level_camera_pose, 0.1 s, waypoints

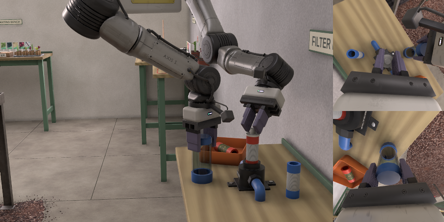R 87 341 1106, 0 100 0, -72 0 -70, 52. L 210 282 1064, -45 72 -54, -77 0 64, 22. Camera 445, 0 22 98, 100 2 0
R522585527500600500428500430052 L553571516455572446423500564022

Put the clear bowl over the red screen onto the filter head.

R522584527500600500429500429040 L553569516456572447423500564030
